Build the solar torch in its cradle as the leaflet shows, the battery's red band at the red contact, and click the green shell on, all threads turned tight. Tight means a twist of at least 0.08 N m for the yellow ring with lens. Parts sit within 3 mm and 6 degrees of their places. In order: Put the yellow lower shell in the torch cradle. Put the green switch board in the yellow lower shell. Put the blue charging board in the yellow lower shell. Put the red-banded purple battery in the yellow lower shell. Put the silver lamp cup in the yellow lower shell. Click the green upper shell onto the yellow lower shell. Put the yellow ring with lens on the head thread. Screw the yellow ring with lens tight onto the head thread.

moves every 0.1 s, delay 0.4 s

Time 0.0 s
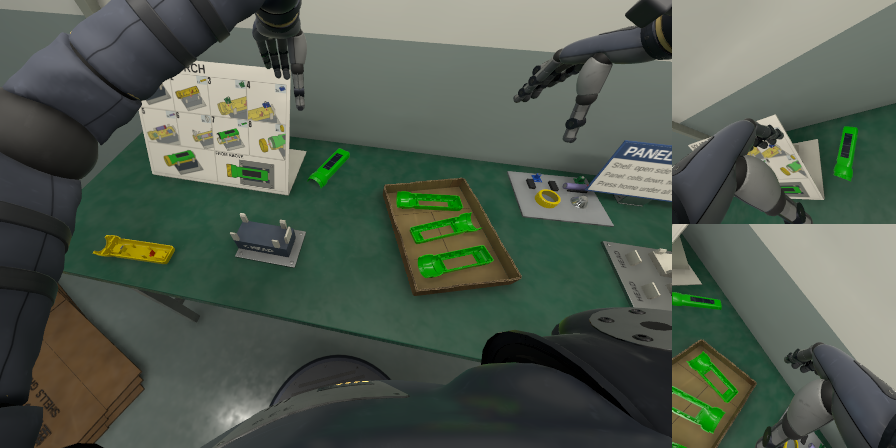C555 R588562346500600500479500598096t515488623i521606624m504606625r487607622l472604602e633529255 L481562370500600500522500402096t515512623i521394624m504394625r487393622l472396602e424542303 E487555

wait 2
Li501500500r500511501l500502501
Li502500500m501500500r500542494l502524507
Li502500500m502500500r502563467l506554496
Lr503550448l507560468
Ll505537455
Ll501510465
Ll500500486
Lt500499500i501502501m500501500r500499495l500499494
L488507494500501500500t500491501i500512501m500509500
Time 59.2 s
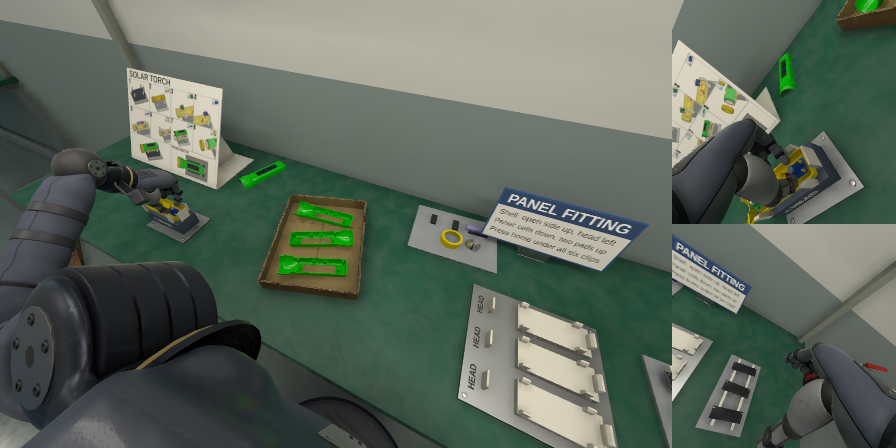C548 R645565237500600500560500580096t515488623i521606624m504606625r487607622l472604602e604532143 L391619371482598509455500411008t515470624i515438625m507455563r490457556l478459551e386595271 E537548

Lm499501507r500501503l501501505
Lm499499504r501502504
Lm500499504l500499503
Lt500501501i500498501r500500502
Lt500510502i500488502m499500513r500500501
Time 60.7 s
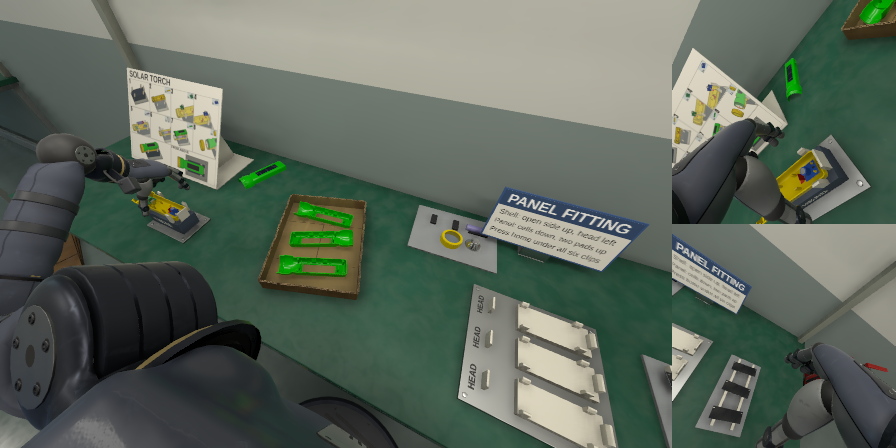C548 R645565237500600500560500580096t515488623i521606624m504606625r487607622l472604602e604532144 L391612371482598509455500411096t515511623i523394624m506396626r490460566l479461560e385593273 E537548

hold
L523496500500500498500t500488502i500509501m500506500
L545492499499500497500t500483502i500514501m500512500e500499507
L555489499499500497500t500485501i500513500m500512500e500498511
L555490499499499497500t500490500i500511500m500512500e501498515
L554490499498499497500t500490500i500512500m500512500e500495519
L554490500498500497500t500487500i500512500m500512500e500492523
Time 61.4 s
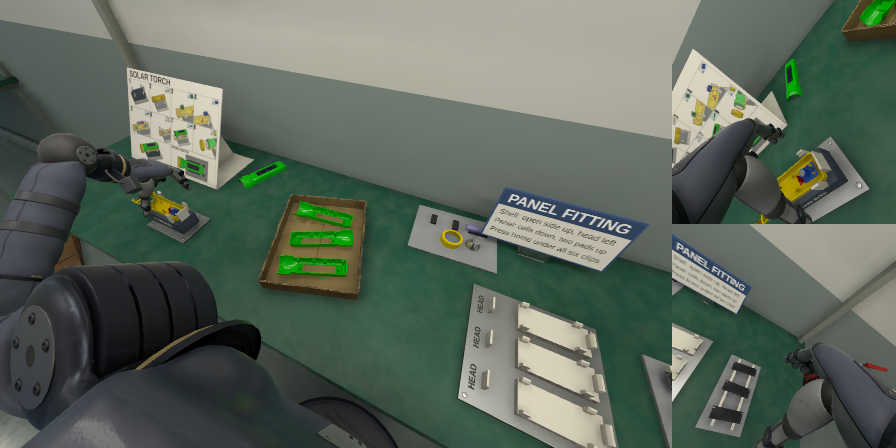C548 R645564237500600500560500580096t515488623i521606624m504606625r487607622l472604602e604532144 L394612371483598509455501411096t515509624i524397625m506395625r490460566l479461560e385593273 E537548

L554491500498500497500t500489500i500512500m500512500e500490525
L554491500499500496500t500491500i500512500m500512500e501488528
L554490499499500496500t500491500i500510500m500512500e502485531
L554490499499499496500t500496500i500505500m500505500e503480534
L554490499499499497500t500496500i500503500m500505500
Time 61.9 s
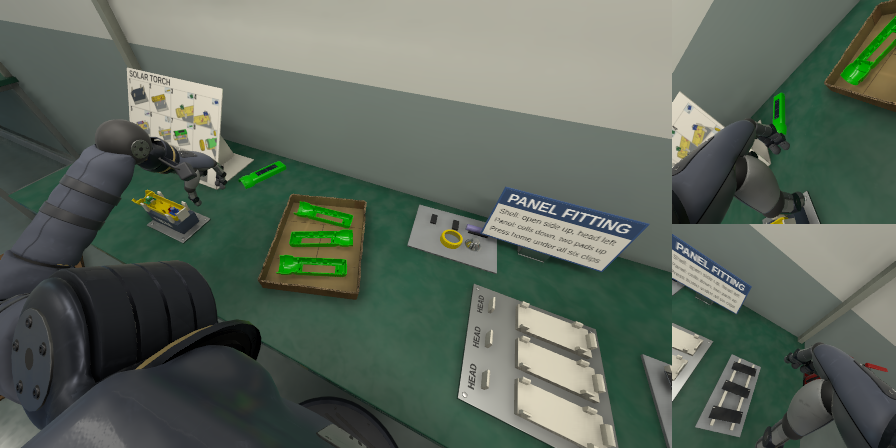C548 R645564237500600500560500580096t515488623i521606624m504606625r487607622l472604602e604532144 L424606370487599506455500410055t515487625i524419625m506416625r490460566l479461560e385590282 E537548

L553491500498499497500t500497499i500502499m500502499e504459539
L554493500498500496500t501492498i499504499m500505499r500500498l500499498e508448540
L555495499498500496500t500499500i500500501m500501500r499500500l500499500e513448540
L555497499499500496500i500499501
L555498499499499496500r500500501l500501501
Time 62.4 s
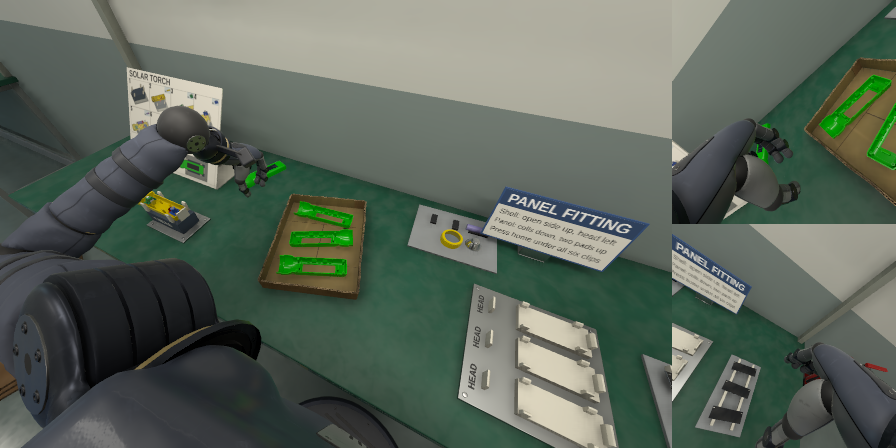C548 R645564237500600500560500580096t515488623i521606624m504606625r487607622l472604602e604532144 L453601370493600504456501410030t515476625i524432625m506430626r490460566l479461560e386580299 E537548

L555500499499499496500e535464540
L555503499499499497500e539468537
L555506499498500496500
L554505500499500496500
L553509499499499497500
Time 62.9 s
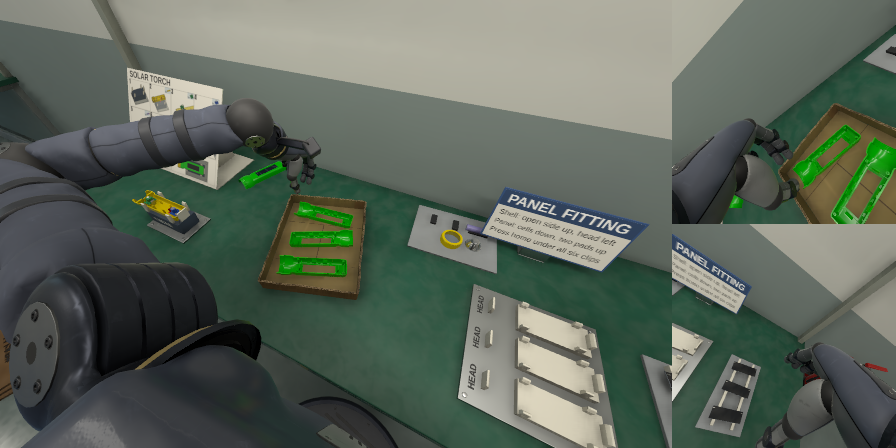C548 R645565237500600500560500580096t515488623i521606624m504606625r487607622l472604602e604532143 L483599369499600501457500410026t515474625i524433626m506433625r490460566l479461560e396554321 E537548

L553511499499499497500
L553512500499500496500
L553514500499500496500e551496517
L552515500499499497500e552499514
L552515499499499497500e552501510
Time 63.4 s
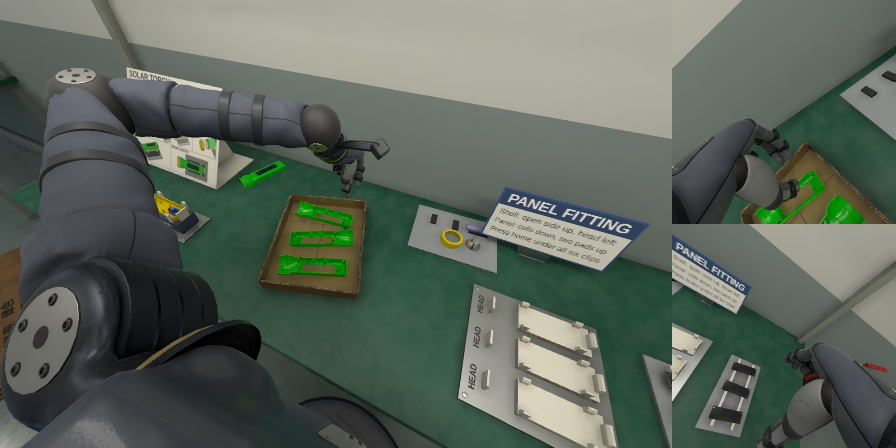C548 R645564237500600500560500580096t515488623i521606624m504606625r487607622l472604602e604532144 L513602369504600498458500409026t515474625i524433626m506433625r490460566l479461560e420540339 E537548

L552515499499500497500
L552514499499500497500
L552515500499499496500
L552515500499499496500e549514498
L552515500499500497500e550512494
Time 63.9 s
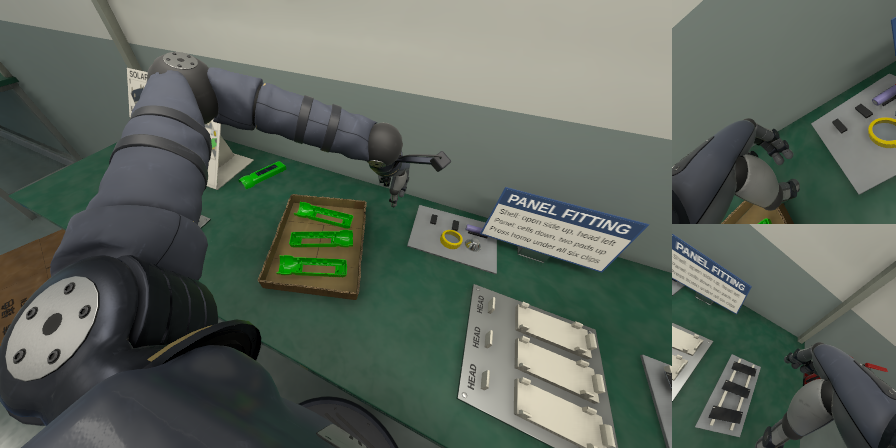C548 R645565237500600500561500580096t515488623i521606624m504606625r487607622l472604602e604532143 L541610368510599496459500409026t515474625i524433626m506433625r490460566l479461560e449538348 E537548

L553515499499500497500
L552515500499499496500
L548514500
L529509500500500498500
L510502501
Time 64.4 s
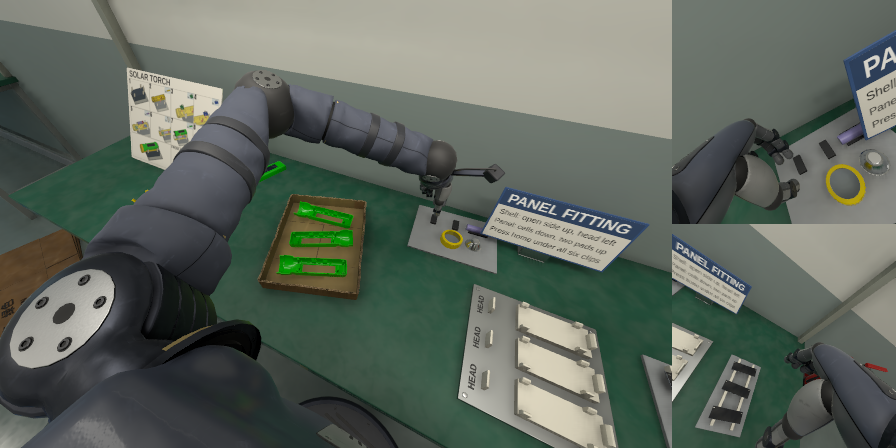C548 R645564237500600500560500580096t515488623i521606624m504606625r487607622l472604602e604532143 L570618367515599493459500409026t515474625i524433626m506433625r490460566l479461560e476545347 E537548

hold
L498499501
hold
hold
L505504498
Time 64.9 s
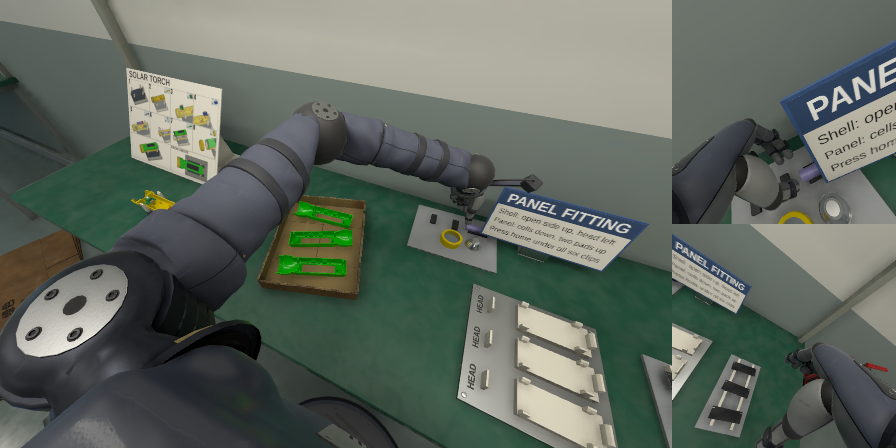C548 R645565237500600500560500580096t515488623i521606624m504606625r487607622l472604602e604532144 L590624367519598491460500408026t515474625i524433626m506433625r490460566l479461560e493553342 E537548

L510508495
L512511494e514505493
L511511495
L508510496
L504510497
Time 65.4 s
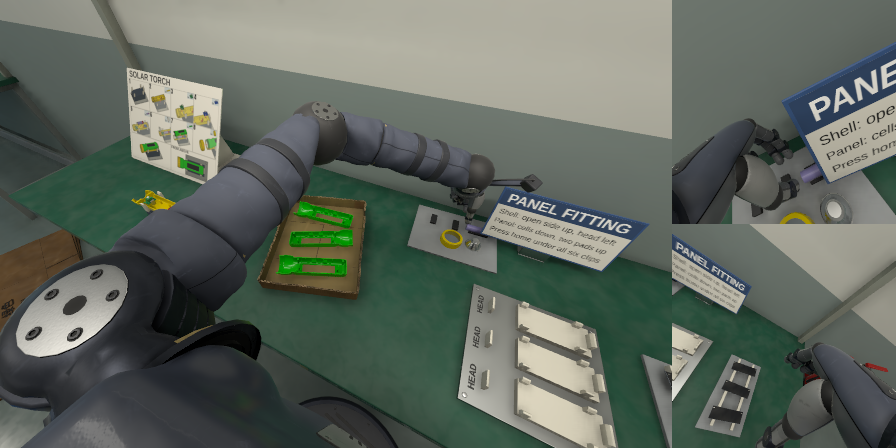C548 R645565237500600500560500580096t515488623i521606624m504606625r487607622l472604602e604532144 L590624367519598492460500408026t515474625i524433626m506433625r490460566l479461560e494553342 E537548

L502510499
L502509499
L501506500
hold
hold
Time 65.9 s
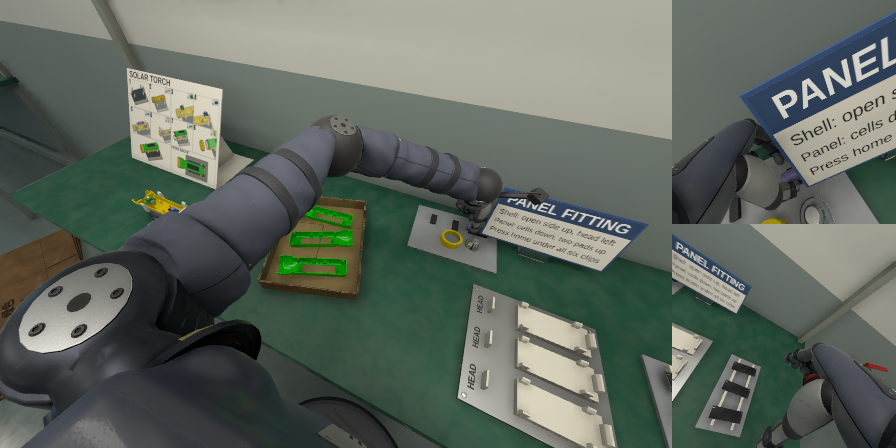C548 R645565237500600500560500580096t515488623i521606624m504606625r487607622l472604602e604532144 L595630364519598492460500408026t515474625i524433626m506433625r490460566l479461560e499557339 E537548

hold
L500500500
hold
L500500499
hold
hold
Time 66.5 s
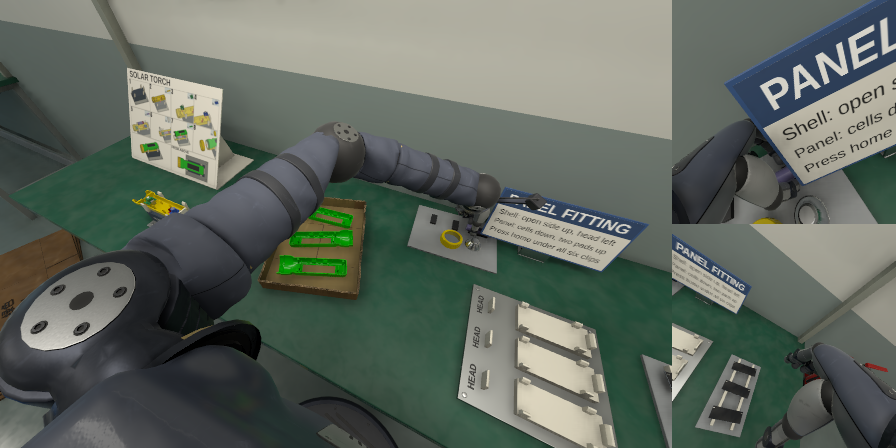C548 R645565237500600500560500580096t515488623i521606624m504606625r487607622l472604602e604532143 L596633364519598492460500408026t515474625i524433626m506433625r490460566l479461560e500559338 E537548

hold
Lt500494500i500506500m500505500
hold
Lt500496500i500507500m500505500
Lt500500499i500507500m501500500
Li500507499m500500499
Lt500494499i500502499m500503499
Lt501488497i499503498m500505498r500500499l500499498
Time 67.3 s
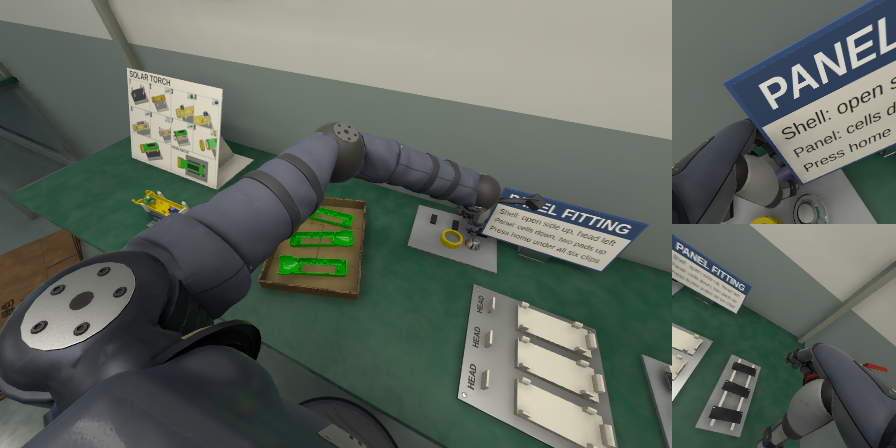C548 R645565237500600500560500580096t515488623i521606624m504606625r487607622l472604602e604532144 L596633364519598492460500408020t515472625i524437626m506436626r490460566l479461560e500559338 E537548

Lt501487498r500500497l501500497
Lt501489497i499505498l501500497
Li499507498m499504499r500500497l501500497
Lt501490497i498508497r500500497
Lt501489497i498509497m500504499r500500497l500500498
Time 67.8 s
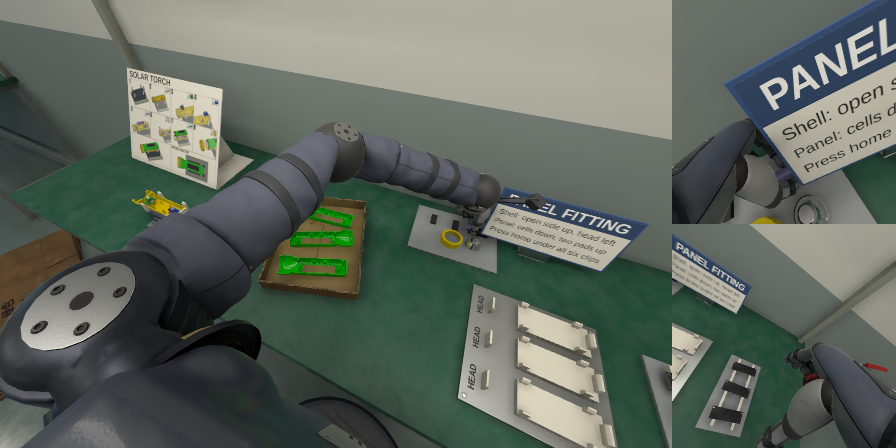C548 R645565237500600500560500580096t515488623i521606624m504606625r487607622l472604602e604532144 L596633364519598492460500408016t515470624i524441626m506438625r490460565l479461559e500559338 E537548

Lt501488497m500504499r500500497l500500498
L497498501
L492493504r500499498l500499498
L488487507
L486482507
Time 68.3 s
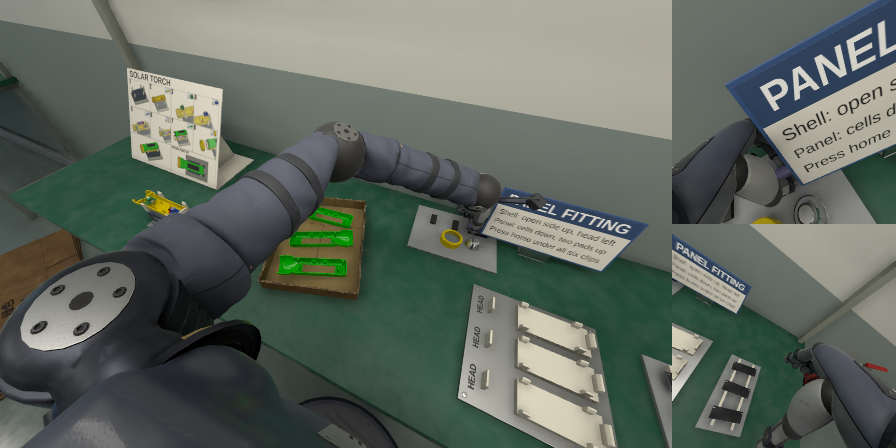C548 R645565237500600500560500580096t515488623i521606624m504606625r487607622l472604602e604532144 L596632364519598492460500408013t515468624i524441626m506439624r490460561l479461555e500559338 E537548

L481477508t502488496m500505498r499499498l500499499e478483510
L473472509e471478512
L466468509e463476513
L460468506e456477512
L456468503t503488497r500498499l500499499e454476509
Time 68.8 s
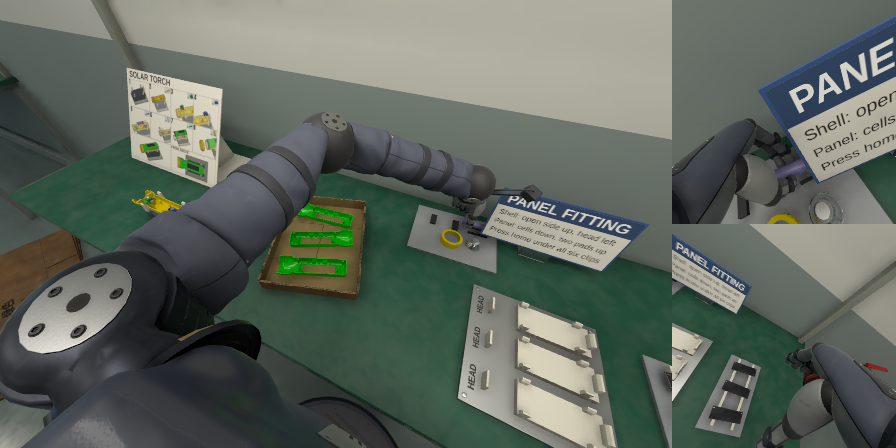C548 R645565237500600500560500580096t515488623i521606624m504606625r487607622l472604602e604532143 L591628366519598492460500408013t514468624i524441626m506439625r491459558l479460552e495555341 E537548

L455469501
L455469501
L455469501
L454470502500501501500
L453472502e451488494
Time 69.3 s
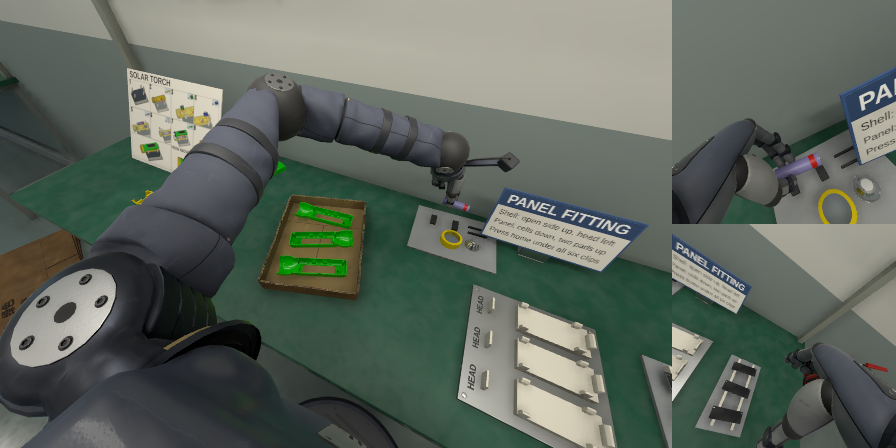C548 R645565237500600500560500580096t515488623i521606624m504606625r487607622l472604602e604532143 L573612370520598492460501408013t515468624i524441626m507439625r490458556l478459551e475543347 E537548

L452475502e450491491
L451478502499501500500e449498489
L449481502e449502486
L448484502
L447487502
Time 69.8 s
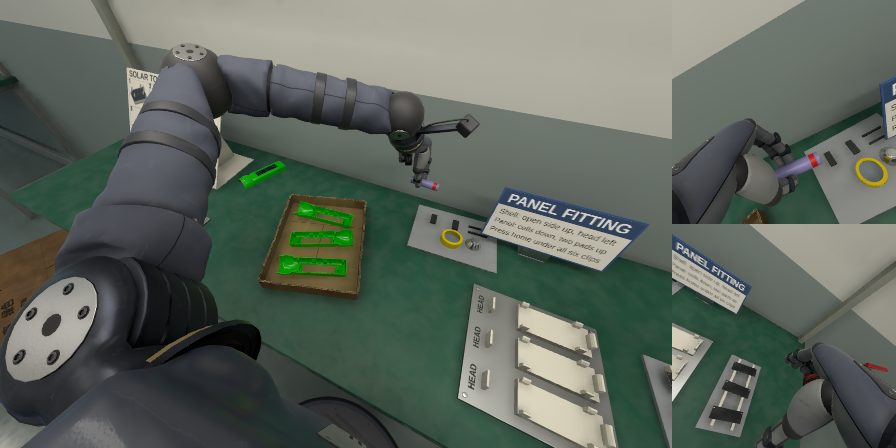C548 R645564237500600500560500580096t515488623i521606624m504606625r487607622l472604602e604532143 L548595371519598492459501409013t515468624i524441626m507439625r490457556l478458551e448535347 E537548

L447490502
L447493502
L446496503500501501500
L446498503
L446500502
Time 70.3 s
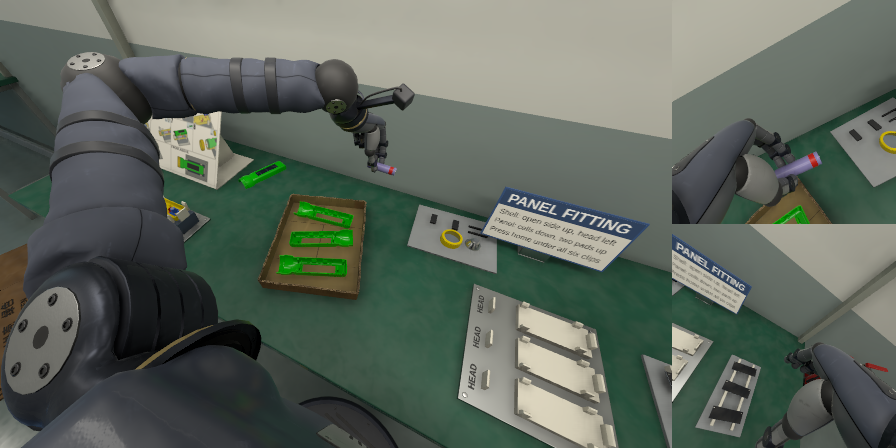C548 R645564237500600500560500580096t515488623i521606624m504606625r487607622l472604602e604532144 L521585372519598492459501409013t515468624i524441626m507439625r490457556l478458551e421538339 E537548

L446500502
L446500502
L446499502e477529467
L446500502
L446501502500501500500
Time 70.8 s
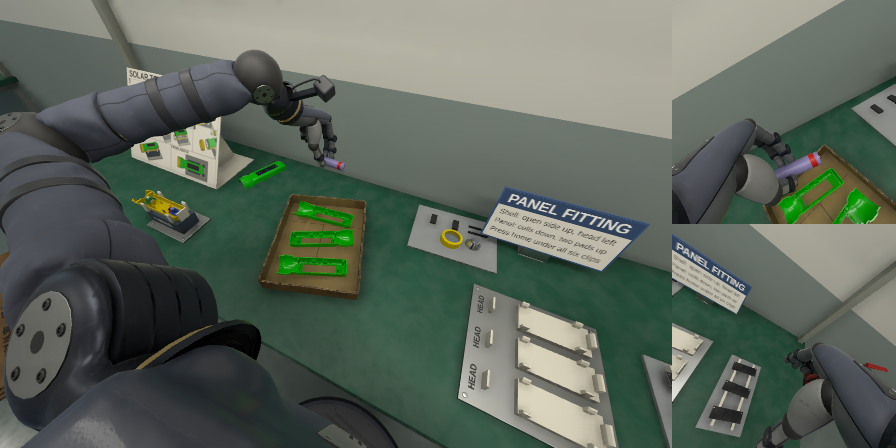C548 R645564237500600500560500580096t515488623i521606624m504606625r487607622l472604602e604532143 L492583373519598492458501409013t515468624i524441626m507439625r490457556l478458551e398551324 E537548

L446503502
L446504502e491522473
L446506502e494521476
L447509502e496517479
L447511502e497514481
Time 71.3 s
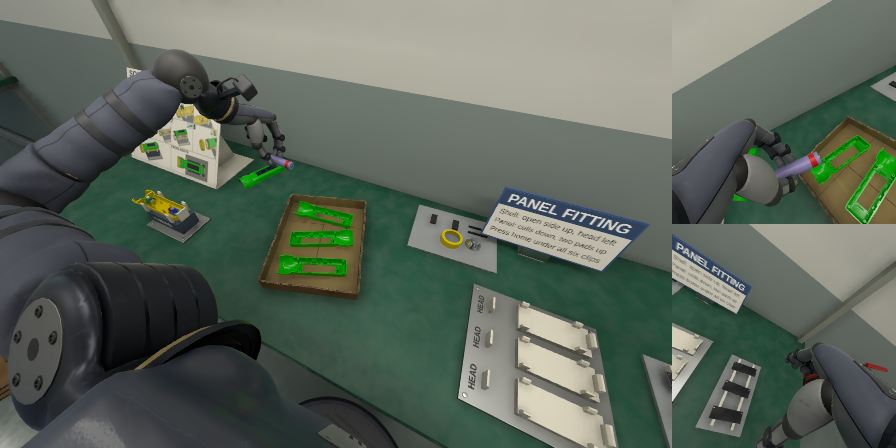C548 R645564237500600500560500580096t515488623i521606624m504606625r487607622l472604602e604532144 L462584374519598492457501410013t515468624i524441626m507439625r490457556l478458551e386566306 E537548

L448514502e498513483
L449516502500501500500
L449518502
L450521502
L451523502500500501500e500506493
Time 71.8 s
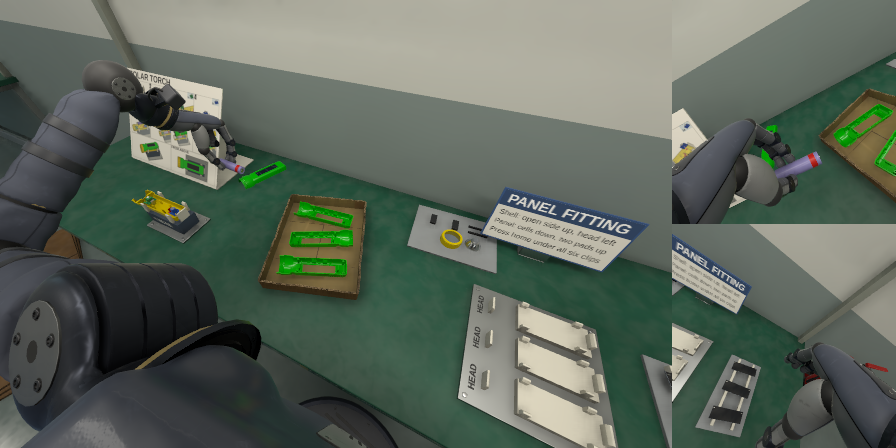C548 R645565237500600500560500580096t515488623i521606624m504606625r487607622l472604602e604532143 L433588375519598492457501410013t515468624i524441626m507439625r490457556l478458551e383576293 E537548

L452525502e501507496
L453527502e501505499
L454528502e501502501
L455528502e502501505
L455528502500501501500
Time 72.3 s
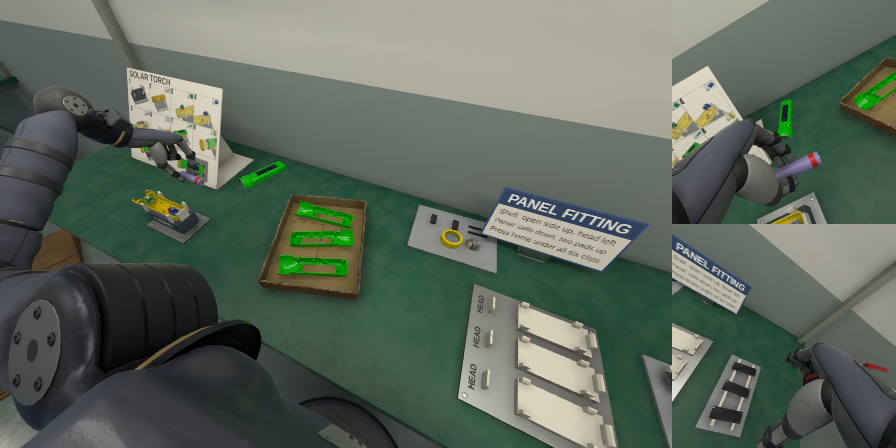C548 R645564237500600500560500580096t515488623i521606624m504606625r487607622l472604602e604532144 L406598377519598491456501410013t515468624i524441626m507439625r490457556l478458551e382580287 E537548

L465521501
L483510500
L496502500
hold
hold
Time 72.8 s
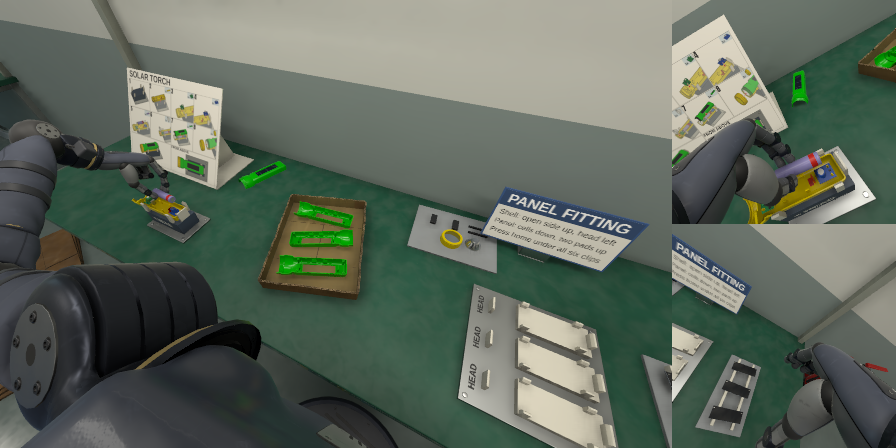C548 R645564237500600500560500580096t515488623i521606624m504606625r487607622l472604602e604532144 L381613378519598491456501410013t515468624i524441626m507439625r490457556l478458551e383581289 E537548

hold
hold
L500500501
hold
hold
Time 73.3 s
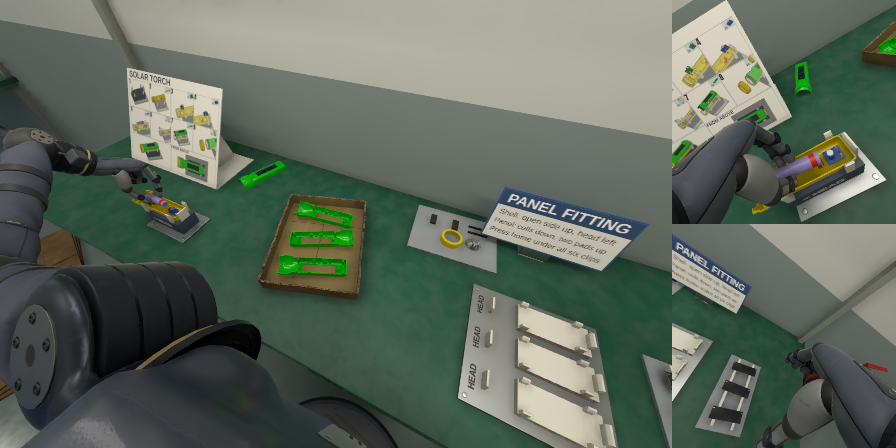C548 R645564237500600500560500580096t515488623i521606624m504606625r487607622l472604602e604532144 L376616378518598491455500411013t515468624i524441626m507439625r490457556l478458551e383581290 E537548

hold
L499502500499497499500
L498505500499495498500
L499508500
L500508500
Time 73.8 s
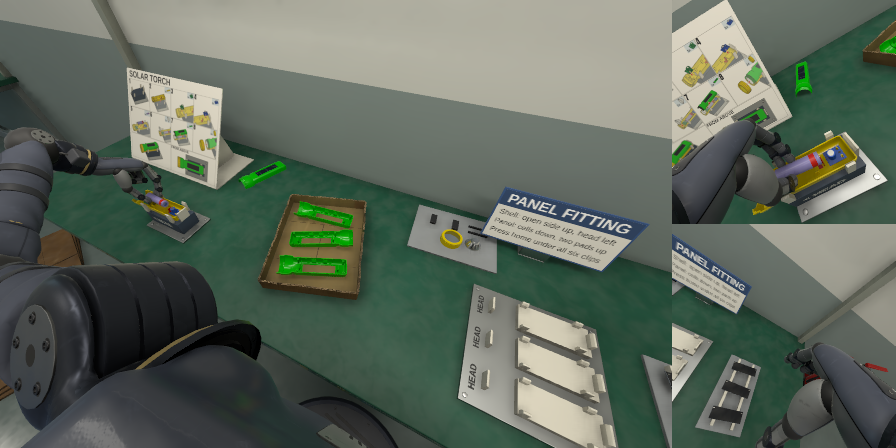C548 R645564237500600500560500580096t515488623i521606624m504606625r487607622l472604602e604532143 L376616378518598491455500410013t515468624i524441626m507439625r490457556l478458551e383581290 E537548

L500505500
hold
hold
hold
L499501501500500500500
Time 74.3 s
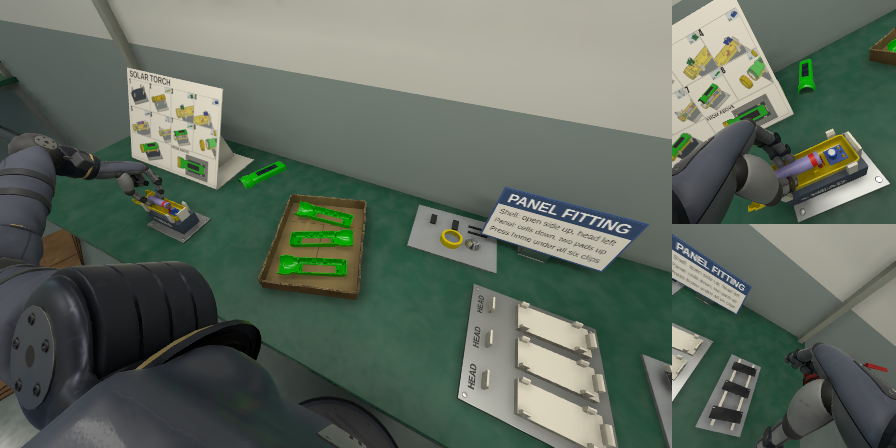C548 R645564237500600500560500580096t515488623i521606624m504606625r487607622l472604602e604532144 L376619378521597491459500409013t516468624i524441625m507440624r490457556l478458551e383582290 E537548

hold
Lt500488496
hold
Lt500492498i499504498m499502499
Lt501498500i500501500m500501500
Lt501501500i500498500m500499500
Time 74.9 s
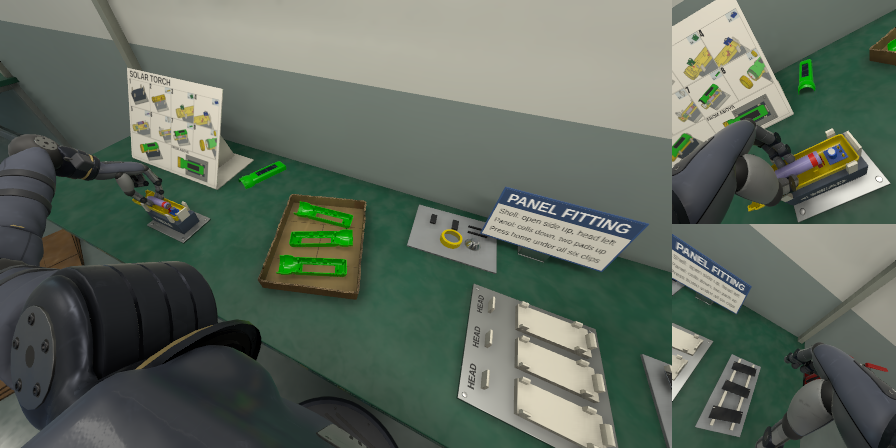C548 R645565237500600500560500580096t515488623i521606624m504606625r487607622l472604602e604532144 L376619378521598492459501409013t516468625i524441625m507441624r490457556l478458551e383582290 E537548

Lt501502500i500497500m500497500
L500501500t500503500i500496500m500495500
Li500496500
Lm500494501
Lm500494502
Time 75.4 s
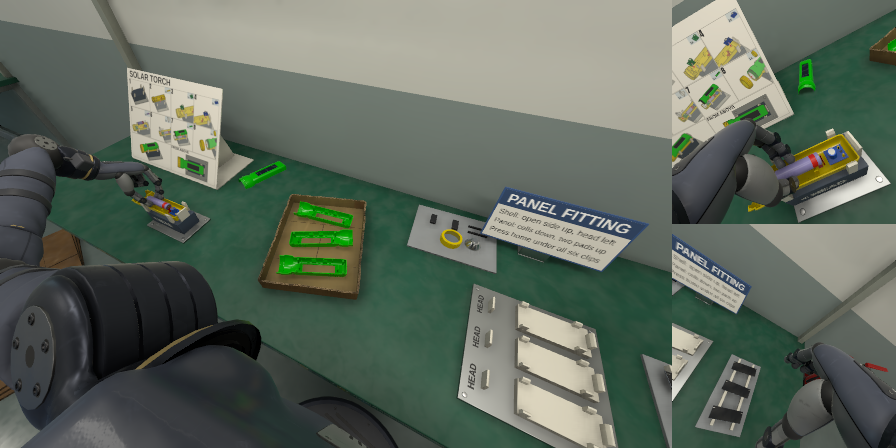C548 R645565237500600500560500580096t515488623i521606624m504606625r487607622l472604602e604532144 L376619378521598492459501409015t516470625i524441625m507441624r490457556l478458551e383582290 E537548

L500499501499500500500m501494502
L500494501m501493502
L501492502
L501494501i500498500m500499501r500501501l500501501
Lt500499499m499502500r500501502
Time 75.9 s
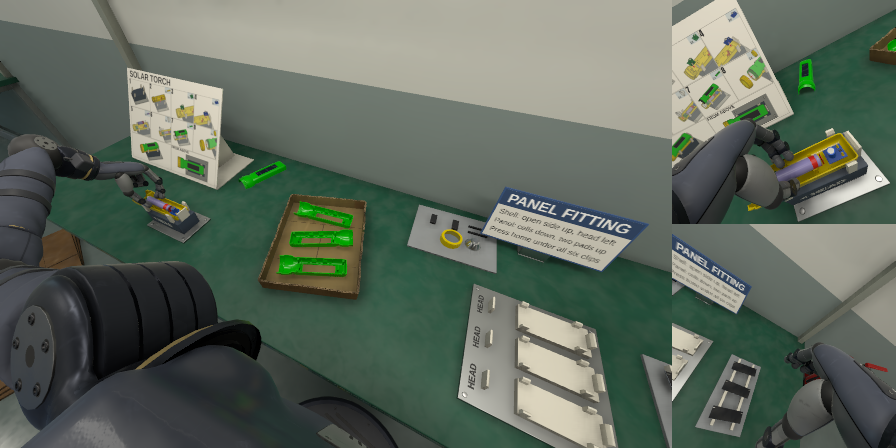C548 R645564237500600500560500580096t515488623i521606624m504606625r487607622l472604602e604532144 L376619378521598492459501409021t516473625i523436625m506439623r490457556l478458551e383582290 E537548

Lr500502506l501502505
Lt499499500m499501500r500501504l501501503
Lr500501507l501501506
Lr500501505
L500500499r500501503l500501504
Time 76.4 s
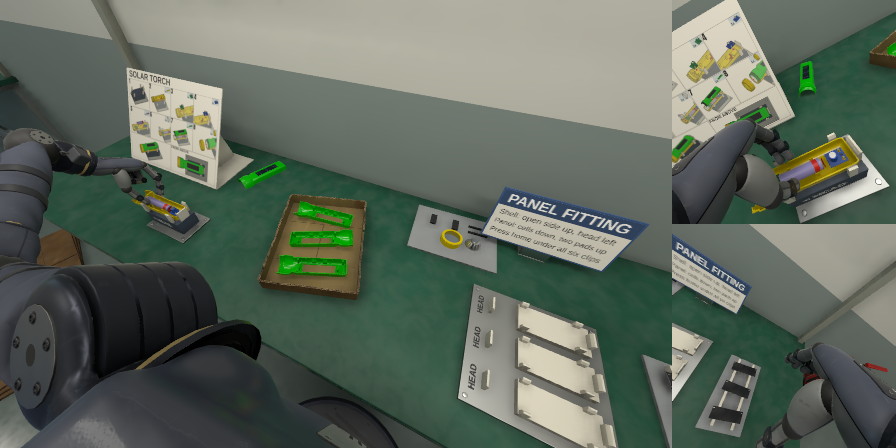C548 R645564237500600500560500580096t515488623i521606624m504606625r487607622l472604602e604532144 L376616378521597491459500409024t516473625i524434625m507433625r490458557l478459551e383581290 E537548

L499500499r500500502
Lr500500501
L500500500
hold
Lt500497500i500502500m500502500
